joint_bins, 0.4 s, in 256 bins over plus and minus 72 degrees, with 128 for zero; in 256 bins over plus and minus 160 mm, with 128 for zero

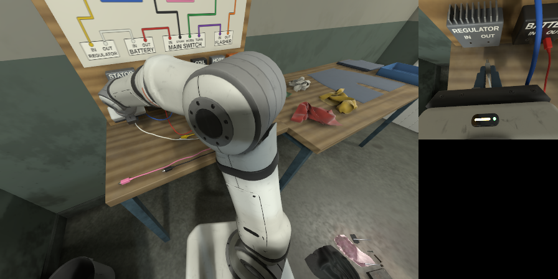R joints -48 15 96 -26 35 40, 518 434 897, 57 27 -77, 43 -90 0, 11. Torso joints 221. Base. Camera 5 144 1255, 71 -5 -70, -7 -100 0

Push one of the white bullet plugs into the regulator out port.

129 133 121 129 131 128 0 128 128 128 128
